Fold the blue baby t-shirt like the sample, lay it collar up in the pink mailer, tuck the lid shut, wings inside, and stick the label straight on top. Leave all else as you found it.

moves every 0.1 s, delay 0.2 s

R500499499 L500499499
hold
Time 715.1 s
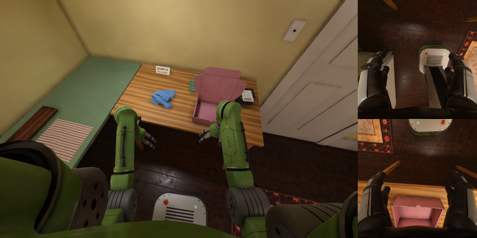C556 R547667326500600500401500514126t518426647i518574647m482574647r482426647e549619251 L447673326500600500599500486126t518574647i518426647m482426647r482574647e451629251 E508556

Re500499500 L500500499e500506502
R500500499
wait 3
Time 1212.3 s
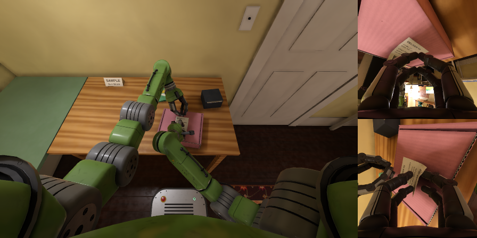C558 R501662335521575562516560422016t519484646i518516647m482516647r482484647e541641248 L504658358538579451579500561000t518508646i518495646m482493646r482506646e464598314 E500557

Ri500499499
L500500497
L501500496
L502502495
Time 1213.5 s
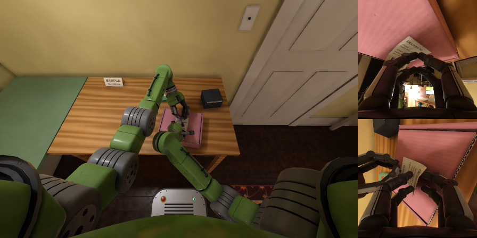C558 R501662335521575562516560422016t519484646i518516646m482516647r482484647e541641248 L506662354538579451579500561000t518508646i518495646m482493646r482506646e465603310 E500557

L500506498
L500504499t500497499
L500504499
L500505499
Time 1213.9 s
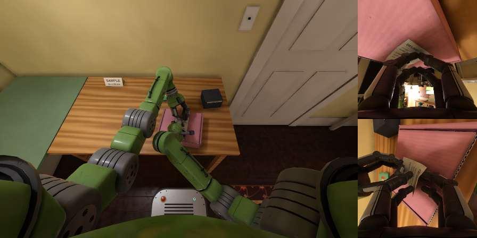C558 R501662335521575562516560422016t519484646i518516646m482516647r482484647e541641248 L506664354538579451579500561000t518508646i518495646m482493646r482506646e465604311 E500557

hold
Li500504499
L499503498t500494498i500509497m500508496r500492496
Lt500484492i500524487m500523487r500477487
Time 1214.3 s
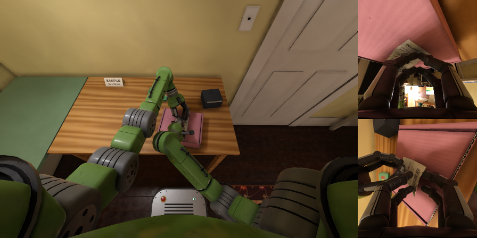C558 R501662335521575562516560422016t519484646i518516646m482516647r482484647e541641249 L506664355538579451579500561000t518507645i518494646m482493646r482506646e465604311 E500557

Ri500500501 Lt500474484i500536474m500535475r500465474
Lt500474483i500537472m500536473r500464473
Li500537473m500535474
Lm500535475r500465474
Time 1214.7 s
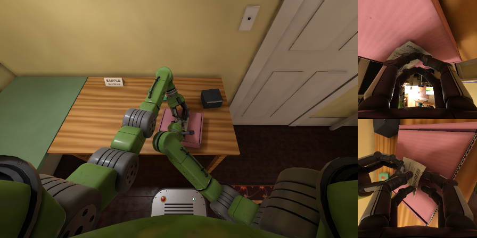C558 R501662335521575562516560422016t519484646i518516647m482516647r482484647e541641249 L506664354538579451579500561000t518505645i518495645m482495645r482504645e465604311 E500557

R500500500498500500500 Lt500474484i500538473
R500501500497500501500i500500499
R500501499495501502500
R501501499494501502500
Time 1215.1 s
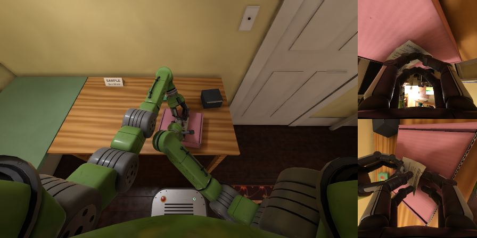C558 R501662335521577560516558420016t519484646i518516647m482516647r482484647e541641249 L506664354538579451579500561000t518504645i518495645m482495645r482504645e465604311 E500557

R500501499493501502500 Li500538473
R500501499493501502500
R500501499493501502500 Lt500480488i500532480m500529481r500471481
R500501500493501502500 Lt500487492i500523487m500520488r500480488
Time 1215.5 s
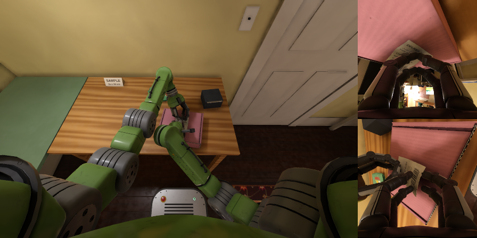C558 R501663335519583552513551415015t519484646i518516646m482516647r482484647e539640252 L506664354538579451579500561000t518504645i518495645m482495645r482504645e465604311 E500557

R500501499493501502500 Lt500494496i500513493m500510494r500489494
R500501499493501502500 Lt500501499i500503499m500500499r500500499
R500501499493501502500 Li500502499m500500499
R500500499493501502500 Lt500491495i500515493m500513493r500487493
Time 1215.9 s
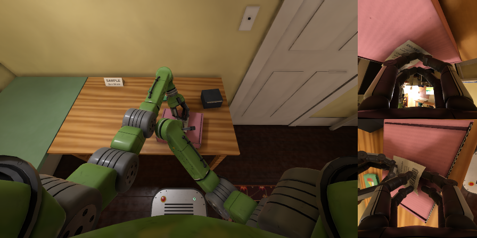C558 R501664334517589543510542410015t519484646i518515646m482516647r482484647e537638255 L506664354538579451579500561000t518506645i518495645m482493645r482505645e465604311 E500557

R501500499493501502500 Lt501479489i500528482m500528483r500472482
R500500499493501502500i500502501 Lt501474484i500536474m500535475r500465475
R500501499494501501500 Li500536474
R500500499496501501500r500502499 Lt500475484m500534476
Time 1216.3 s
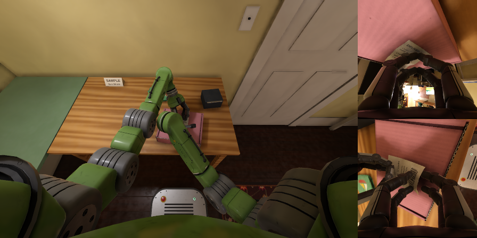C558 R501664334515593533508532406015t519484646i518515646m482516647r482483647e536636258 L506664354538579451579500561000t518505644i518495645m482495644r482504644e465604310 E500557

R501500499498501501500i500500499 Lt500475485r500466476
Ri500499500r500501500 Li500537474
hold
R500499500 Lt500475485m500535477r500465476
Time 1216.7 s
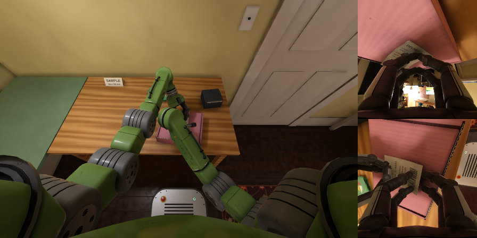C558 R501664334514595529506529404016t519484646i518516646m482516647r482484646e535636259 L506664354538579451579500561000t518504644i518495645m482495644r482504644e465604310 E500557

hold
hold
R500500499 Lm500535476r500465475
R500500498499501500500 Lm500535475
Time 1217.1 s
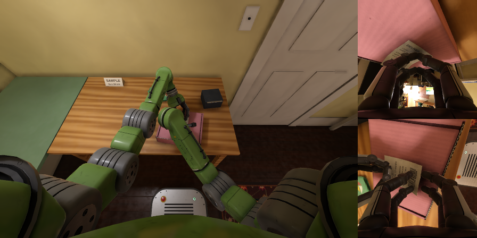C558 R501664334514595529506529404015t519484646i518516647m482516647r482484647e535636259 L506664354538579451579500561000t518504645i518495645m482495645r482504645e465604310 E500557

R500500497499502501500
R500499497499503501500
R500499497499502501500
R500500497499502501500
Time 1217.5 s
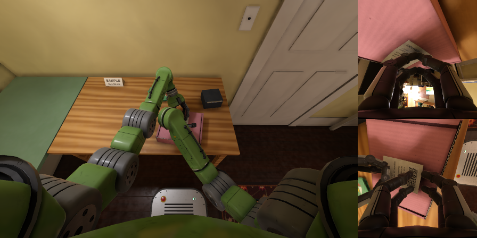C558 R501664333514595528503527404015t519484646i518516647m482516647r482484647e535635259 L506664354538579451579500561000t518504645i518495645m482495645r482504645e465604310 E500557

R500500496499502501500
R500500496499502501500
hold
R500500498
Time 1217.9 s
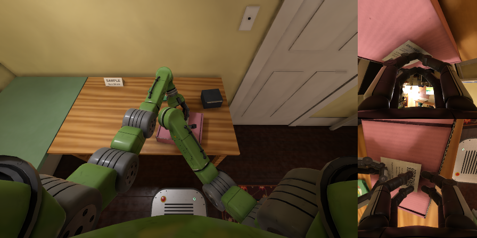C558 R501664331513596526500526404015t519484646i518516647m482516647r482484647e535635259 L506664354538579451579500561000t518504645i518495645m482495645r482504645e465604310 E500557

hold
hold
hold
R500498500499501501500 L499497499t500480488i500532479m500529480r500470480
R500496500 L498491500t500506500i500503497m500501497r500498497
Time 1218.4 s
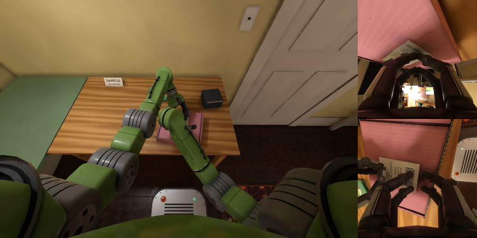C558 R501664331513596526500526403015t519484646i518516647m482516647r482484647e535635259 L506664354538579451579500561000t518504645i518495645m482495645r482504645e465604310 E500557

R500495500499501501500 L496484502500499500500t500531503i500466503m500465503r500535503
R500495499498502501500 L494480502500498501500t500545502i500457503m500455503r500543503
R501497499497502501500 L490479502501497501500i500454502m500457502r500545502
R501498501497501501500 L487481504501495500500t500523499
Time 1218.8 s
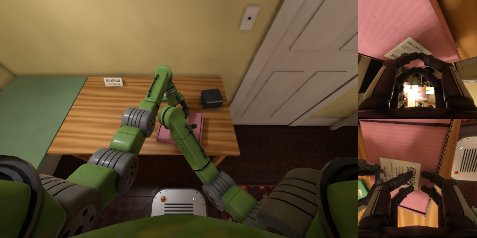C558 R500663331512596524498524403015t519484646i518516647m482516647r482484647e535634259 L505660355538579452579500562022t518521647i518484647m482482647r482517647e464601310 E500557

R501499502497502501500 L484482506501494500500i500488498r500512498
R501499503497502501500 L482484506500495501500m500496499
R502499503497501501500 L480485505500495501500
R502499502497501501500 L480485504501494501500
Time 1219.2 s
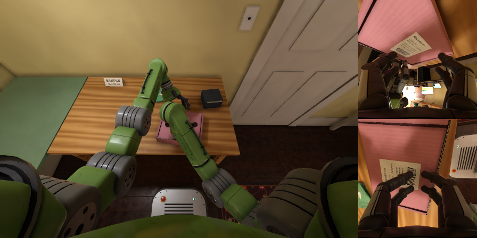C558 R501662332511598519495520402015t519484646i518516647m482516647r482484647e534632262 L499652358541580456574499568089t518553647i518448647m482448647r482552647e460597309 E500557

R502499502497502501500 L480486502501494501500
R502499502497502501500 L480486500501494501500
R502500502497502502500 L480487499501493502500
R502500502498502502500 L481487499501493503500
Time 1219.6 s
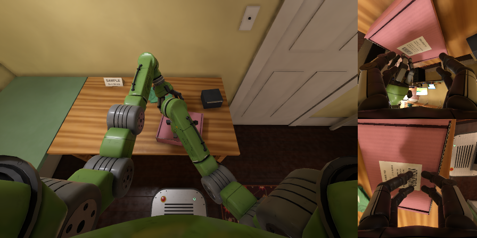C558 R502662333510599513492514401015t519484646i518516647m482516647r482484647e534630265 L489645360544581462566499575090t518553647i518447647m482447647r482553647e455594307 E500557

R502500502498502502500 L480487498501493503500
R502499502498501502500 L480487498501493502500
R502499502498501502500 L480488498501493502500
R502500502497502502500 L480488498500493502500
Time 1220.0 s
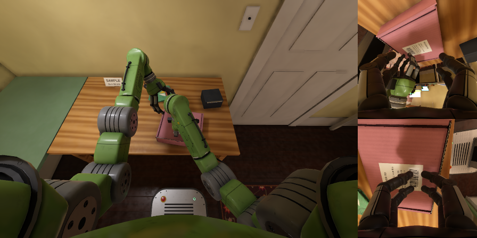C558 R502662334507599510489511401015t519484646i518516647m482516647r482484647e534630267 L481640360545583468558500581090t518553647i518447647m482447646r482553647e450591302 E500557

R502501502497502502500 L479488498501493503500
R502501503498502502500 L479489499501493503500
R503500502498502502500 L479490498501493502500
R503500502498502503500 L478489498501493502500e491500495
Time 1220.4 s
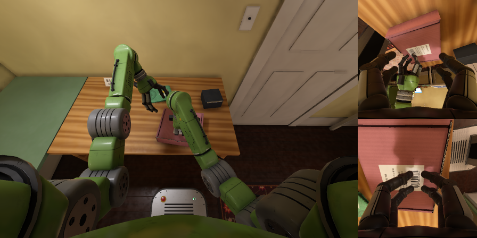C558 R503663336504600505486506401015t519484646i518516647m482516647r482484647e534629269 L471635360545586475548500588090t518553647i518447647m482447646r482553647e447589299 E500557

R503501502498502503500 L478490497501493503500
R502501502498501502500 L478491498501493503500
R502500502498501501500 L482492498501495502500
R502500501499501501500 L488495498501497501500
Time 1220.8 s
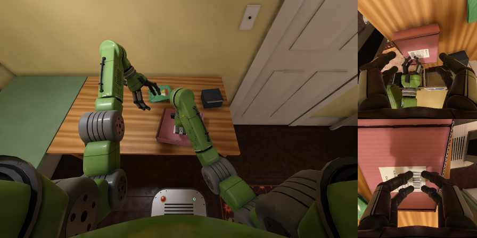C558 R504662337501600502483502401015t519484646i518516647m482516647r482484647e534628271 L463630360545587481539500592090t518553647i518447647m482447646r482553647e443587295 E500557

L494498498500498501500
hold
hold
L501499499
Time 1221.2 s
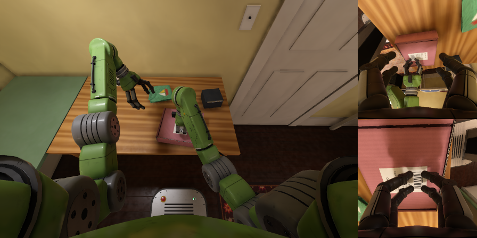C558 R504663337500600501482501402015t519484646i518516647m482516647r482484647e535628271 L458629360544588484534500594090t518553647i518447647m482447646r482553647e442586294 E500557

hold
hold
hold
L502499499
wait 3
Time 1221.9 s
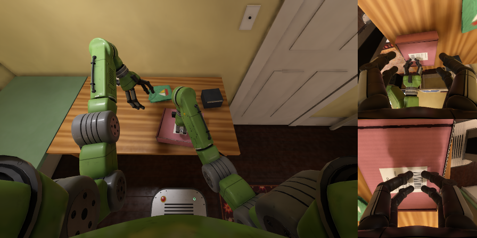C558 R504663337500600501482501402015t519484646i518516647m482516647r482484647e535628271 L458629360544588484535500594090t518553647i518447647m482447646r482553647e442586295 E500557

R501500498
R501501498
R501503499
R500504500e500499502
R500504499e500498501
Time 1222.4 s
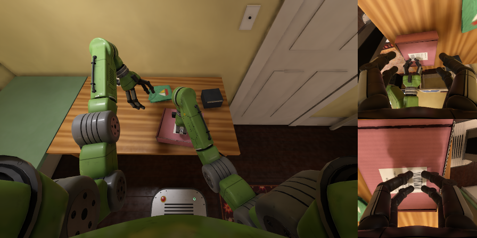C558 R504663337500600501482501402015t519484646i518516647m482516647r482484647e535628271 L458629360544588484535500594090t518553647i518447647m482447646r482553647e442586295 E500557

R501504498e501500500
R501504499e501500500 Le500502501
R501503499e500499500 Le500502502
R500503499
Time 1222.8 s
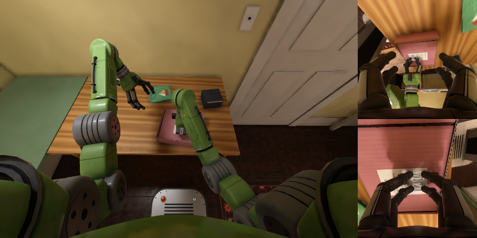C558 R504666337500600501483501402015t519484646i518516647m482516647r482484647e535629270 L458630360544588484535500594090t518553647i518447647m482447646r482553647e442587295 E500557

R500502499
Rr500499500
Ri500501500
Rt499499500
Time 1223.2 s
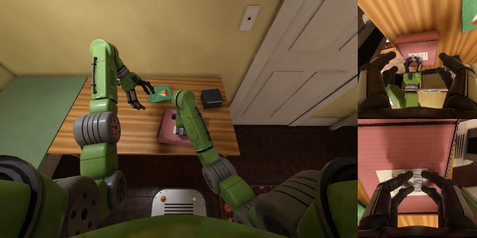C558 R504667338500600501482501402016t518485646i518516646m482516647r482485646e535629270 L458630360544588484535500594090t518553647i518447647m482447646r482553647e442588295 E500557

hold
Ri500501500
hold
Rm500501500
Rt500499501
R501502499
R501503499r500498501
hold
R501504498499500500500
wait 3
R501500498t501498501
R501496498
R500493499
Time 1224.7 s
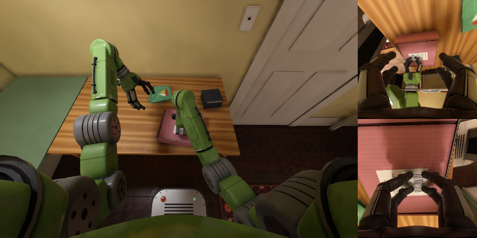C558 R504667338500600501482501402016t518484647i518516646m482516647r482484647e535629271 L458630360544588484535500594090t518553647i518447647m482447646r482553647e442588295 E500557

R498492500
R495494499t499501499r500501499
R492496499
R491499500
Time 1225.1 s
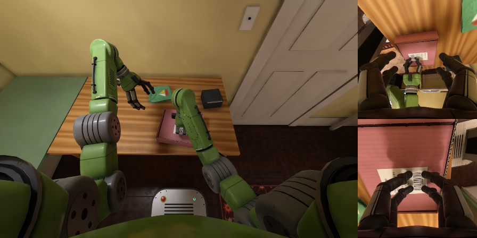C558 R504665337500600500482500402017t519483647i518516646m482516647r482483647e534627271 L458630360544588484535500594090t518553647i518447647m482447646r482553647e442588295 E500557

R491501501
R494503500
R497504499
R500504499 L501499498
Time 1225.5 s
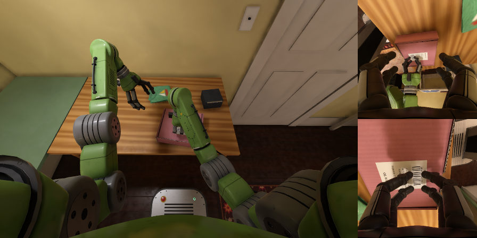C558 R500665338500600500482500402016t518484646i518516646m482516647r482484646e533627272 L458630360544588484535500594090t518553647i518447647m482447646r482553647e442588295 E500557

R501504499
R501505499
R501504499
R501503499
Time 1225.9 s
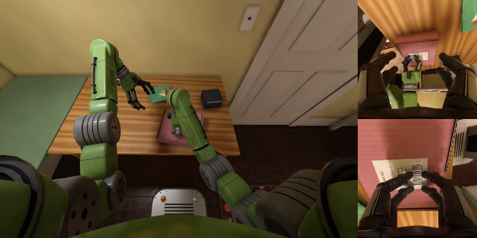C558 R499667338500600500482500402016t518484646i518516646m482516647r482484646e532629272 L458630360544588484535500594090t518553647i518447647m482447646r482553647e442588295 E500557

R501504499
Ri500499500r500499501
Rt501499501m500499500
Rt500501500i500496499m500496499r500503500
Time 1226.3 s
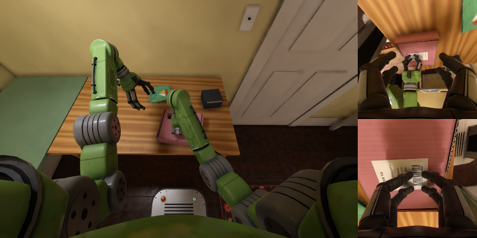C558 R499667339500600501482501402016t518485646i518516646m482516646r482484646e532629273 L458630360544588484535500594090t518553647i518447647m482447646r482553647e442588295 E500557

R501503499t500505498i500491497m500491497r500508497
R501500498r500507498
R501495498t500503500i500496499m500496499r500504499
R501491499t500496502i500506502m500506502r500494502
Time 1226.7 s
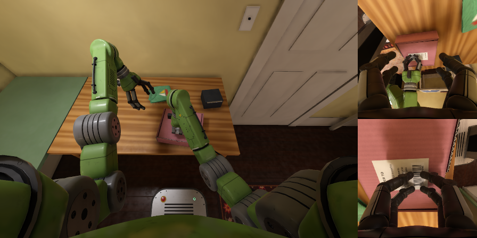C558 R499667338500600500482500402004t518489644i518509644m482509644r482491644e533629272 L458630360544588484535500594090t518553647i518447647m482447646r482553647e442588295 E500557

R502492500
R504495502r500494502
R506497505i500503501m500503501
R507498507
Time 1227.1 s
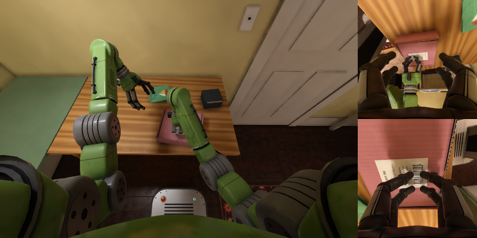C558 R500665339500600500482500402014t518485646i518515646m482515646r482485646e533627273 L458630360544588484535500594090t518553647i518447647m482447646r482553647e442588295 E500557

R507500506
R505503503
R503504501
R502504500
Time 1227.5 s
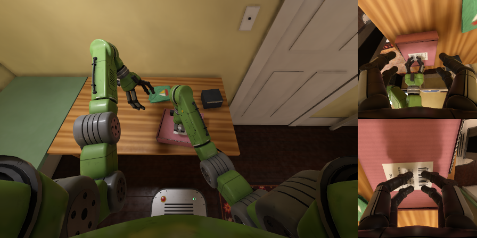C558 R502665341500600500482500402016t518484647i518516646m482516646r482484647e533627274 L458630360544588484535500594090t518553647i518447647m482447646r482553647e442588294 E500557

R501504499
R500505499
R500504499
R500503499
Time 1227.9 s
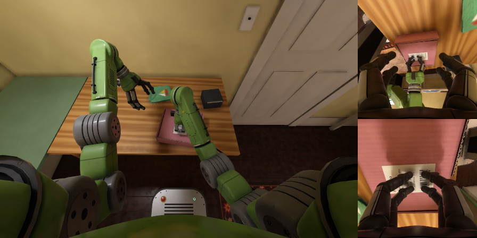C558 R503667342500600501482501402015t518485646i518516646m482516646r482485646e533628275 L458630360544588484535500594090t518553647i518447647m482447646r482553647e442588295 E500557

R501504499
hold
Rt500498501r500498501
hold
hold
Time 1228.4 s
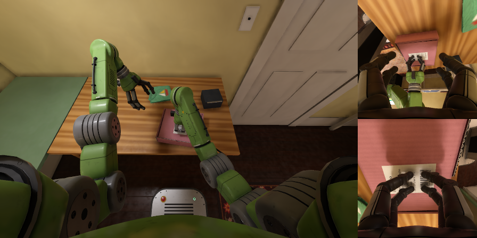C558 R503667342500600501482501402015t518485646i518516646m482516646r482485646e533628275 L458630360544588484535500594090t518553647i518447647m482447646r482553647e442588295 E500557

hold
R500500498r500497501
R500496499t500497501
R501493500
R502492502t500499500r500499500
R502494506t500501500r500501500e499491506 Le500501501
R502496511
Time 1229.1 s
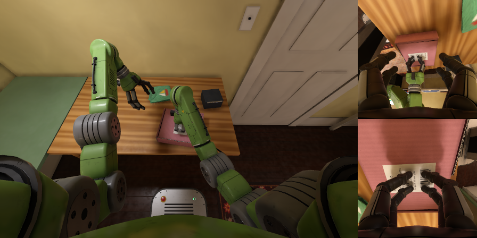C558 R503665342500600500482500402018t518482647i518516646m482516647r482483647e533627275 L458630360544588484535500594090t518553647i518447647m482447646r482553647e442588294 E500557

R503498514
R504502513
R502503509
R501503505
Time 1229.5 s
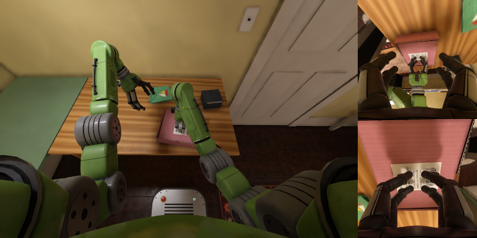C558 R504666348500600500482500402017t518484647i518516646m482516647r482484647e532625280 L458631360544588484535500594090t518553647i518447647m482447646r482553647e442589295 E500557

R501503501
R501504499
R501504498
R501504499
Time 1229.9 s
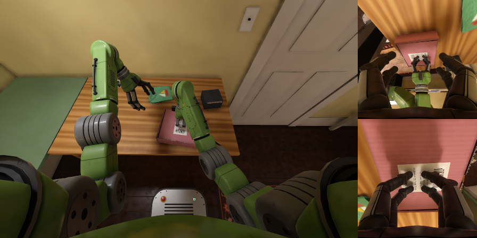C558 R504667350500600500482500402016t518484647i518516646m482516647r482484647e532626280 L458631360544588484535500594090t518553647i518447647m482447646r482553647e442589294 E500557

hold
R501504498
hold
Rt500499500r500499500
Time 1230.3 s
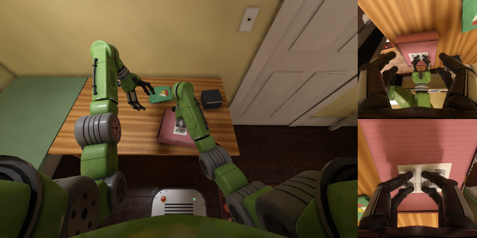C558 R504668350500600501482501402016t518484646i518516646m482516646r482484646e532626281 L458631360544588484535500594090t518553647i518447647m482447646r482553647e442589295 E500557

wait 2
R501500498
R501497498r500499501
R500494499t500499501
R499492501
R498493503t500501500
R498496506t500501500
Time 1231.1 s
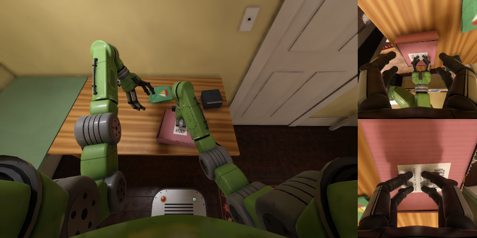C558 R504666350500600500482500402017t518483647i518516646m482516647r482483647e532625281 L458631360544588484535500594090t518553647i518447647m482447646r482553647e442589294 E500557

R497499507
R497501508
R498502505
R500503502
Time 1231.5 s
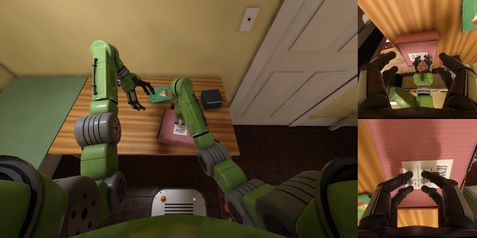C558 R502666353500600500482500402016t518484647i518516646m482516647r482483647e531623284 L458631360544588484535500594090t518553647i518447647m482447646r482553647e442589295 E500557

R500504500
R501504499
R501504498
R501503499
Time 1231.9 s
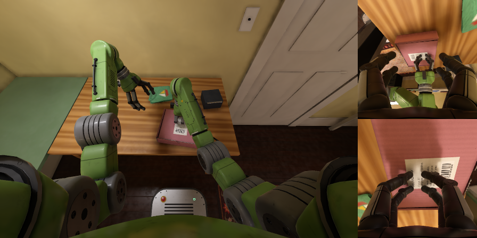C558 R502667354500600500482500402016t518484647i518516646m482516647r482483647e530624285 L458631360544588484535500594090t518553647i518447647m482447646r482553647e442589294 E500557

R501504499
hold
hold
Rt500498500
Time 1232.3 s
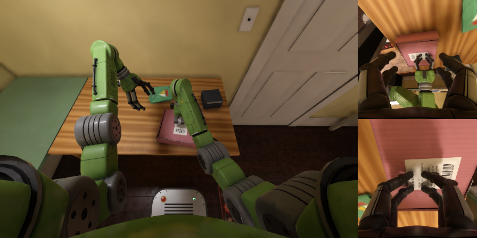C558 R502668355500600501482501402015t518485646i518516646m482516647r482485646e530624285 L458631360544588484535500594090t518553647i518447647m482447646r482553647e442589295 E500557

Rr500499500
hold
R500500498
R501497498t500498501
R502494498
R503492498t500500501
R507494497t500501500
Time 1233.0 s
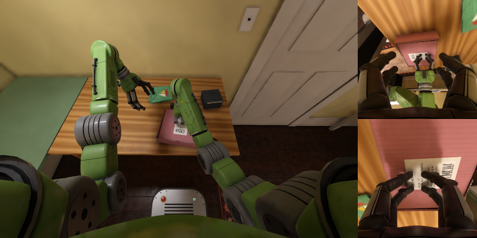C558 R502667354500600500482500402017t518483647i518516646m482516647r482484646e531624284 L458631360544588484535500594090t518553647i518447647m482447646r482553647e442589294 E500557

R510496497
R511499497
R511501498
R508502499
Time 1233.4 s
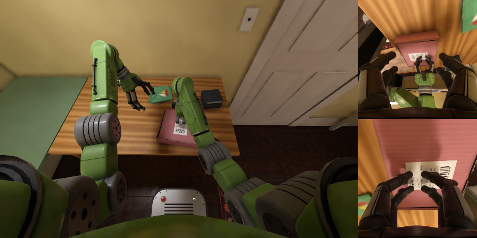C558 R506665353500600500482500402016t518484647i518516646m482516647r482484646e532624284 L458631360544588484535500594090t518553647i518447647m482447646r482553647e442589295 E500557

R504504498
R502505498
R501505499
R501504499
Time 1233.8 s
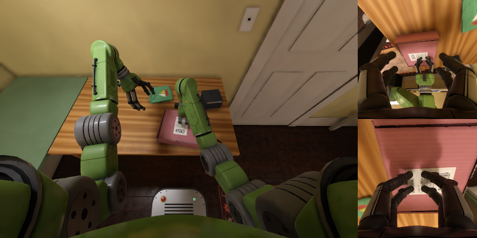C558 R508667353500600500482500402016t518484647i518516646m482516647r482484646e533625283 L458631360544588484535500594090t518553647i518447647m482447646r482553647e442589294 E500557

R501503499
hold
R501504498
hold
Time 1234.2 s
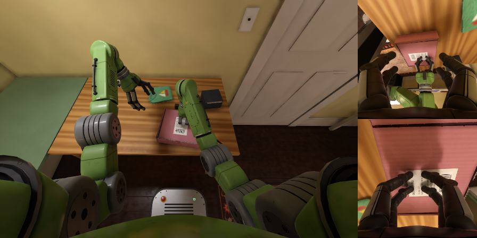C558 R508668354500600501482501402015t518485646i518516646m482516646r482484646e533625283 L458631360544588484535500594090t518553647i518447647m482447646r482553647e442589295 E500557

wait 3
Rt500499501r500500501
hold
Rt500498501
hold
Rr500499501
R501503498
R501501498t500497501
R501499498r500499501
R501496498
R501494498t500499500r500499500
